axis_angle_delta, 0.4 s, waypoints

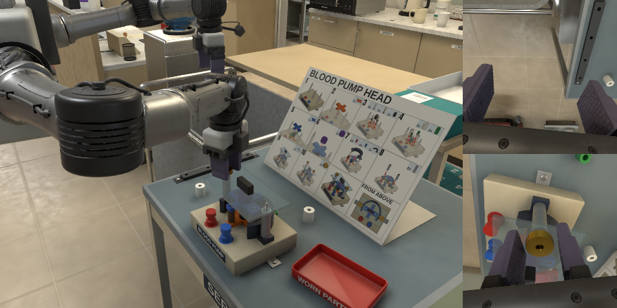R 417 -377 136, 0 0 -100, 83 55 0, 37. L 520 -8 250, 0 0 -100, 0 -100 0, 94. Base. Camera 156 -1045 563, 33 81 -48, 92 -38 -1

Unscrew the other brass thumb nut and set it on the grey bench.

right position: 0.0 0.0 0.0; rotation: 0.00 0.00 -1.00 52.8; gripper: 0.0
left position: 0.0 0.0 0.0
base: 0.0 0.0 0.0
